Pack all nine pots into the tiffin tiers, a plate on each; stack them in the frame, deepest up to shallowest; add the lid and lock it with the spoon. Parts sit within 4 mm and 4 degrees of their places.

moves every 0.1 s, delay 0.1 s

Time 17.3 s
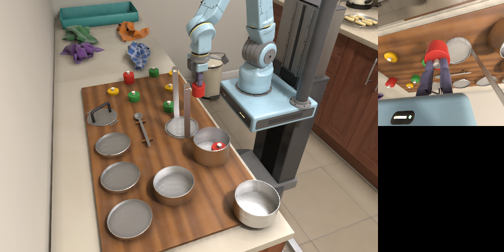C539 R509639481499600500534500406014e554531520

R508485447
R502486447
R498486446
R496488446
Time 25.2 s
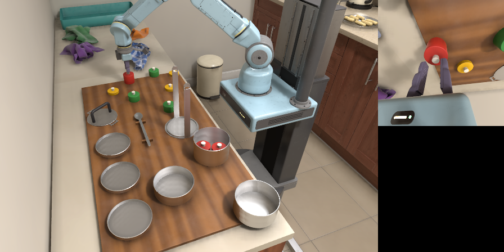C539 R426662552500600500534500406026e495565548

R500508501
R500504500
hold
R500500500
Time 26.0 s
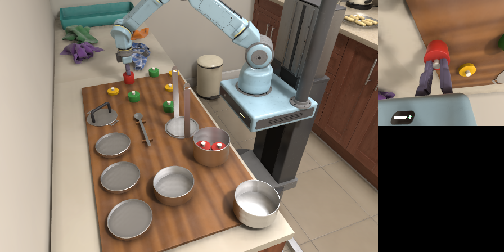C539 R426665552500600500534500406015e494567549

hold
hold
R501495499
R503490498
R512486491501499500500
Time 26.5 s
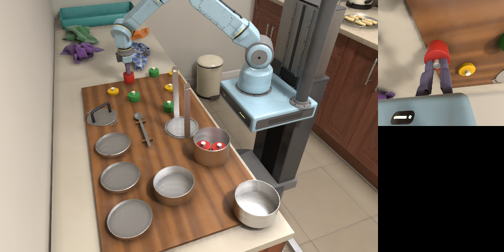C539 R427663552500600500534500406014e494567549

R523486483
R533485476500498500500
R539486471500497500500
R542487469500496500500
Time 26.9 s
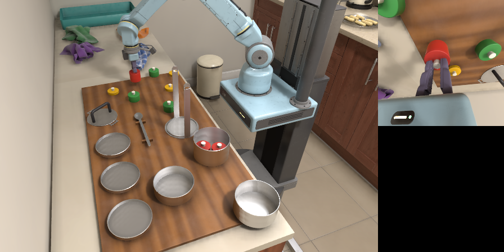C539 R438657544499600500536501407014e502558545

R543487469500495500500
R542488470500495499500
R542487469500495499500
R542487468500494500500
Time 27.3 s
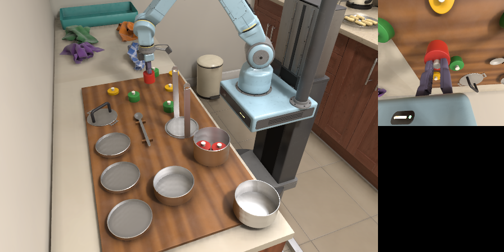C539 R456652531500600501543501410014e515547539

R543487469500494500500
R542488470500495499500
R541488469499495499500
R541488468499494500500
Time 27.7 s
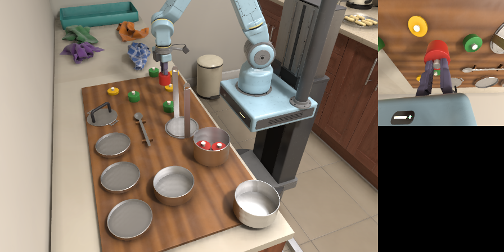C539 R475647518500600500550501413014e529538533

R541487467500494500500
R539487465500494500500
R536487463500494500500
R533488460500495499500
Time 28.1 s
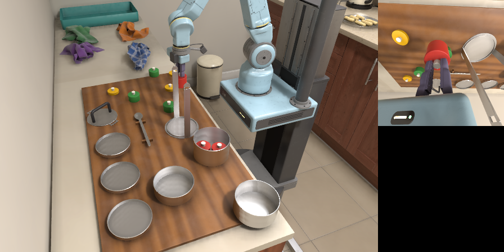C539 R492641503499600500557501418014e544533529

R530487457500495499500
R526487456500494500500
R523487454500494500500
R519488452500495500500
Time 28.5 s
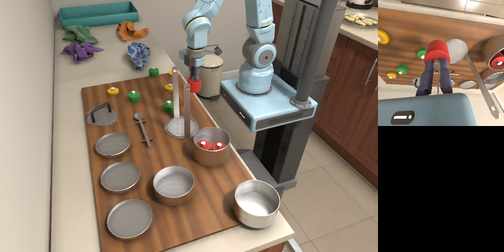C539 R505636485499600500564501423014e552531526

R516488450500495499500
R514487449499494500500
R512488449499494500500
R511490449500494500500
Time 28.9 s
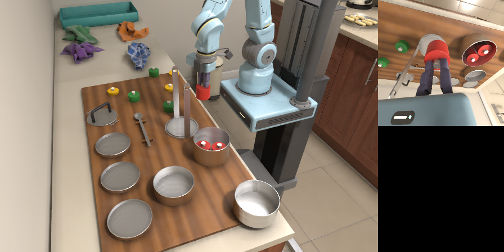C539 R513630463499600500570500429014e551532520

R510493449500495500500
R510501450500496500500
R510511455499496500500
R507523467499497500500
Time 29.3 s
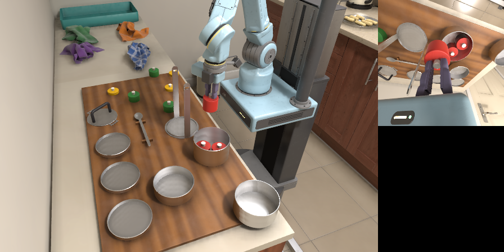C539 R518629441499600500575501434014e545536509

R504530479
R502528489
R501520496
R500509500500499500500
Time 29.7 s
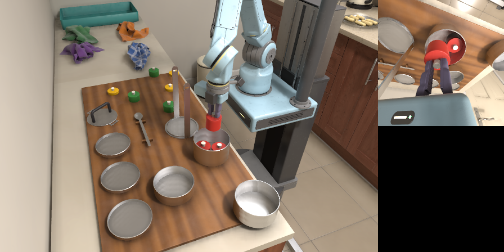C539 R520641433500600500576500435014e539542498

hold
hold
hold
R501506501
R501512501
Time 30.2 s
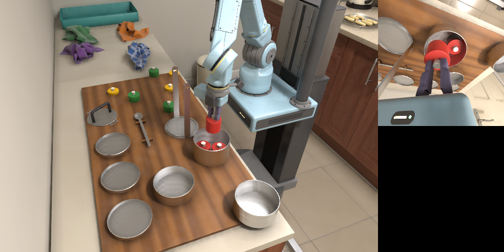C539 R520642433499600500577500436014e538543497

R500516500e492506495
R500516500
R500517500
R500518500
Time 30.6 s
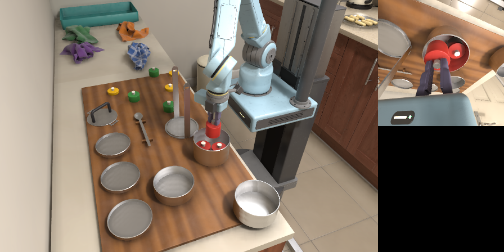C539 R520648433500600500577500436014e535545495

R500518501
R500518501
R500517500
R500516500
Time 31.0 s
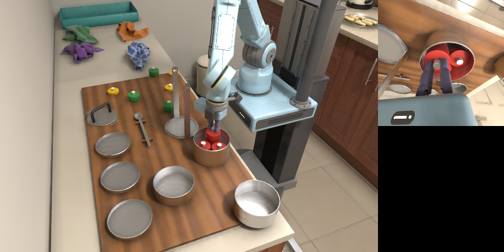C539 R520656433500600500577500436014e533548491

R500513500
R500509500
R500505500
hold
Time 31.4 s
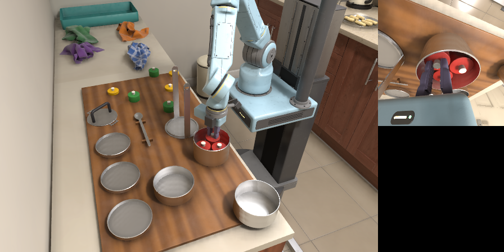C539 R520662433500600500577500436014e531551488

hold
R500500500500500500510
R500500500500500500506
hold
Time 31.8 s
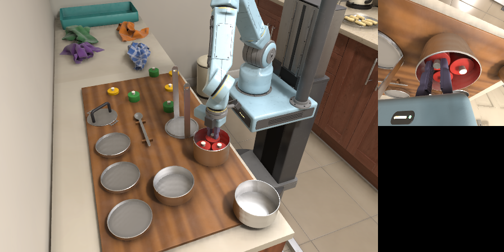C539 R520662433499600500577500436017e531551487

hold
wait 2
R501492499
R501483499
R501472500500501500500
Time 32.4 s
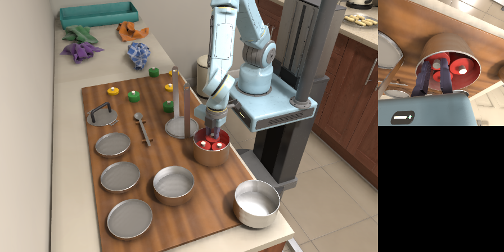C539 R520661433500600500577500436020e532550488

R500465500500502500506
R499457502500507500500
R498453504500513500500
R496456505500516500500
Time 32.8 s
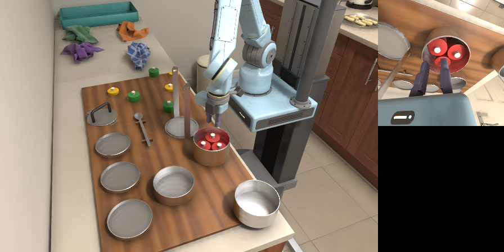C539 R520646433499600500574500432026e537544495

R495463506500518500500
R494469508500519499500
R494471510500519499500
R491473512500518500500
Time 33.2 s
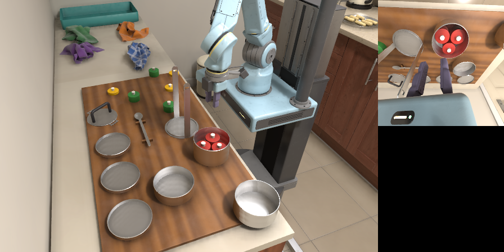C539 R518629436499600499553500415026e544538503

R489475514500518500500
R487478517500519500500
R486482520501519500500
R484487522501519500500
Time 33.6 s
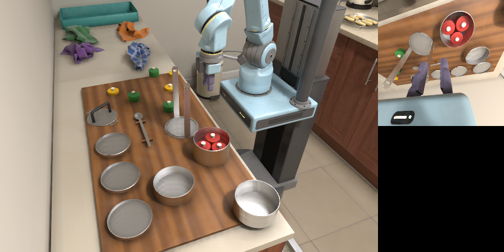C539 R513618442499600499528500404026e548535509

R483491524500518500500
R482495525500518500500
R482498526500519500500
R481500526500519500500
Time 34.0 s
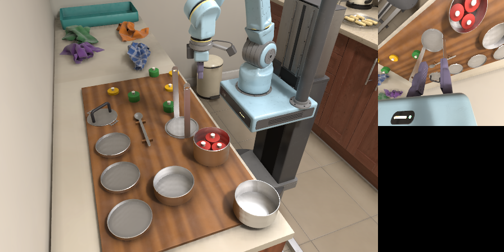C539 R506614452499600500500500400026e551533514

R482500526500518500500
R482500525500518500500
R482500525500519500500
R482500526500519500500
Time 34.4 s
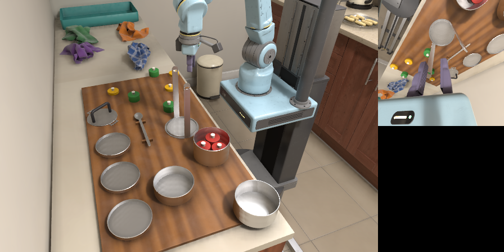C539 R498614463499600500472500404026e551532518

R482500526500519500500
R482500525500519500500
R482500525500518500500
R482501526500518500500
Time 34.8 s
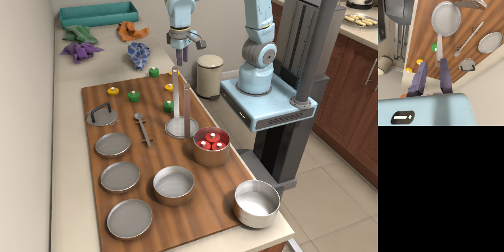C539 R490614474499600500446499416026e550532521

R482502526500519500500
R482505525501519500500
R482507524501518500500
R483511523500518500500
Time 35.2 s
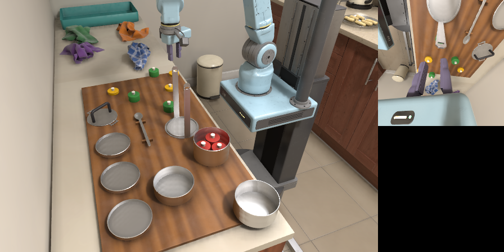C539 R482615486499600500425500434026e548532522

R485515521500519500500
R489521516500519500500
R492526510500518500500
R496529505500518500500
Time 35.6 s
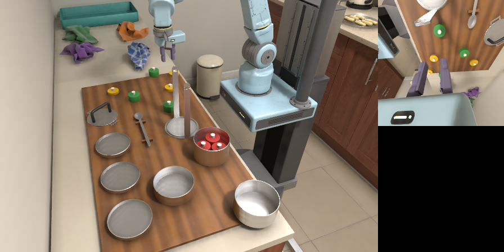C539 R475621494500600500409500458026e543534522

R499530501500519500500
R501531500500519501500
R500532500500518501500
R500535500500518500500
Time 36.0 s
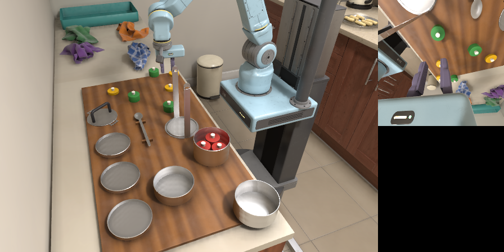C539 R474634496499600500401499485026e537536519

R500537500500518500500e479511491
R500541500500516500500
R500542500500512500500
R500534500500506500500
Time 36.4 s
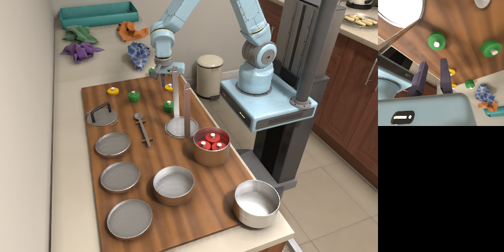C539 R474651496499600500401499511026e529541514

R500521500
R500509501
R500503500
R501500500500501500500
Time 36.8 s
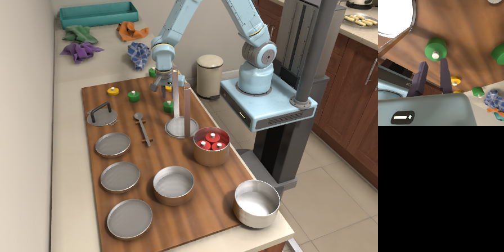C539 R474662496500600501401499517026e522546510

hold
hold
R500504500
R501509500
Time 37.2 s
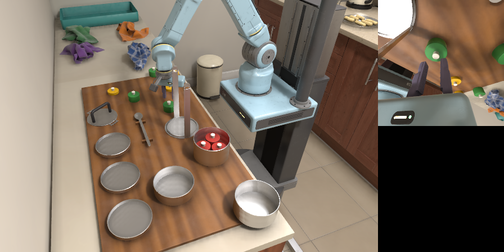C539 R474662496499600501402499517026e522546510

R501513499
R501514499
R501511499
R501507500
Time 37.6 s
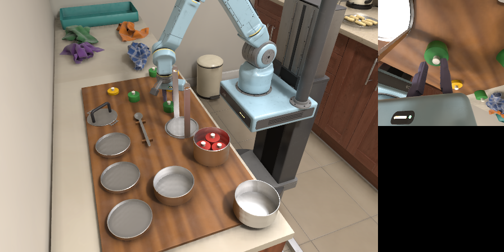C539 R475667495500600501402500517026e519548508

R501504500
hold
hold
R500499500500500500473
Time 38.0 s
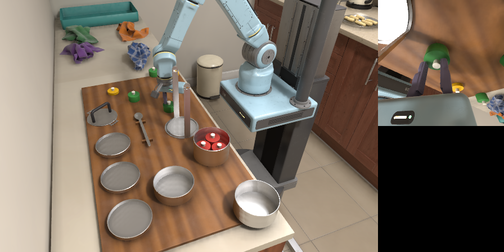C539 R475669495500600501402499517026e518549508

hold
R500500500
hold
hold
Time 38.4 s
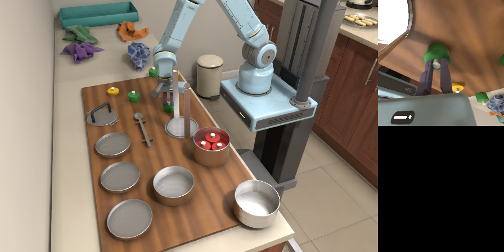C539 R475668495500600501402499517015e518549508

hold
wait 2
R500491500
R500480500
R501466500
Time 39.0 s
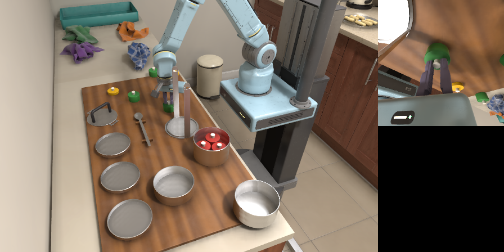C539 R475667495500600501402500517014e519548508

R501454500
R503447500
R505446500
R507447500
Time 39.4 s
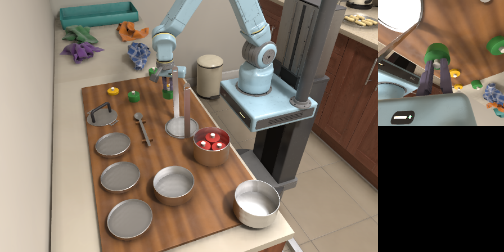C539 R476649495499600500402499517014e531540513

R511448499
R516455499
R522465499
R529482497
